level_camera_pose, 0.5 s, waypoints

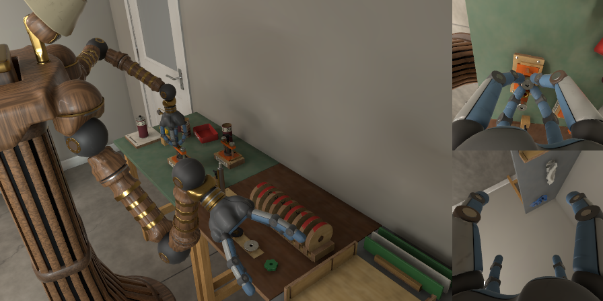R 55 700 671, 66 57 -49, 55 -81 -21, 195, tips 0 -110 179, 109 0 179, 0 109 179, -109 0 179. L -338 1001 1816, 0 100 0, 0 0 100, 23, tips 0 21 179, 22 -1 179, 0 -21 179, -21 0 179. Base. Camera 1131, -4 51 86, 100 7 0
R514675418566557451555419479195t500500500i500500500m500500500r500500500 L415750704500600500500500600023t500500500i500500500m500500500r500500500 B500500500

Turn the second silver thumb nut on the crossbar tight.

L416750704500600500515500599006t500478484i468501476m501533475r533500476
